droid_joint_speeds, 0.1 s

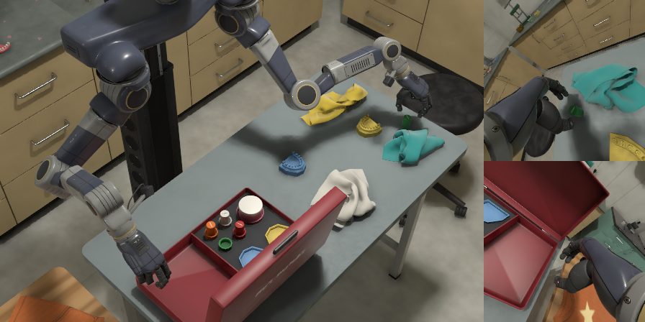R joints 98 51 -67 106 60 -81 -9, 403 -448 973, 0 0 -100, 100 0 0, 38, tips 15 20 124, 24 74 125, 6 73 125, -10 40 66, -22 39 60. L joints 13 50 59 70 -16 -72 -45, 513 556 877, 0 -1 -100, -91 -42 0, 49, tips 14 -15 124, 24 -79 126, 7 -80 125, -10 -40 66, -22 -39 60. Torso joints 604. Base. Camera 1147 -961 2353, -45 50 -74, 74 67 0

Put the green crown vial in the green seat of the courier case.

[0.00, 0.00, 0.00, 0.00, 0.00, 0.00, 0.00, 0.60, 0.000, 0.000, 0.000, 0.000, 0.000, 0.000, 0.000, 0.000, 0.000, 0.000, 0.000, 0.000, 0.000, 0.000, 0.000, 0.01, -0.04, 0.01, -0.05, 0.03, 0.07, -0.01, 0.48, 0.000, 0.000, 0.000, 0.000, 0.000, 0.000, 0.000, 0.000, 0.000, 0.000, 0.000, 0.000, 0.000, 0.000, 0.000, -0.001, 0.000, 0.000, 0.00]
